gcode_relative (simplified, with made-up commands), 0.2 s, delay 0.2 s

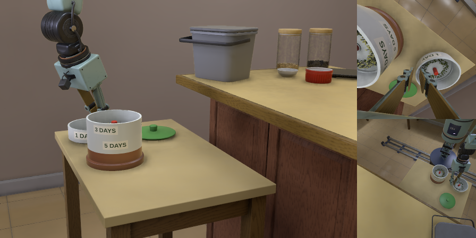R 669 246 56, 36 18 -91, -44 90 0, 22. Camera 348 -1030 437, 40 88 -27, 91 -41 1

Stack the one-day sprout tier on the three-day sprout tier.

G91 G1 X0.3 Y0.2 Z-0.2 A0.0 B0.0 C0.0 S0.0
